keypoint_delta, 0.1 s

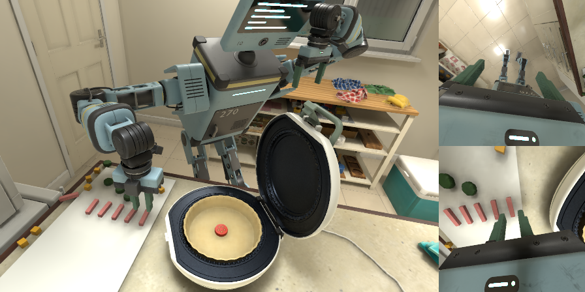R -170 506 460, 1 100 -1, 99 -1 -14, 26. L 333 260 852, 0 100 0, -85 0 -53, 110. Base. Camera 571, 4 55 84, 100 -7 0

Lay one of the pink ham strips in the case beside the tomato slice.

R499515499499500502499500502 L501500500 B500500500
